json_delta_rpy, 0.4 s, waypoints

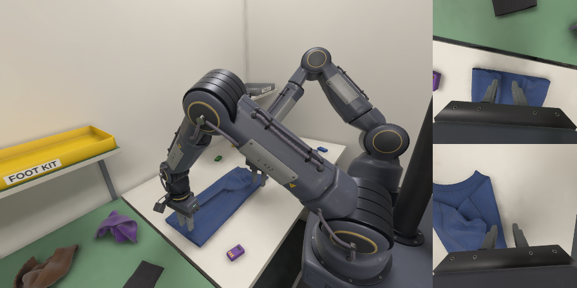R 420 -38 53, 3 0 -100, -99 10 -3, 33. L 499 305 42, 0 0 -100, 99 11 0, 30. Base. Camera 40 578 563, 65 -65 -41, -73 -67 -9

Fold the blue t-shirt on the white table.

{"right": {"position": {"x": 0.0, "y": 50.4, "z": 29.0}, "rotation": {"roll": 5.8, "pitch": -5.8, "yaw": -24.9}, "grip": 0.33}, "left": {"position": {"x": 16.1, "y": -3.6, "z": 22.4}, "rotation": {"roll": 0.0, "pitch": 0.2, "yaw": 25.4}, "grip": 0.30}}
